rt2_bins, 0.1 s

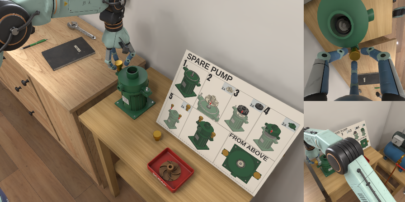R 580 218 958, -1 0 -100, -81 58 0, 37, tips 0 -27 147, 24 13 147, -23 13 146. Camera 274 -511 1625, 34 56 -75, 84 -54 -2

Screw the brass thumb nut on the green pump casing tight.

0 128 128 128 129 127 170 188 128 128 128 128 128 128 128 128 128
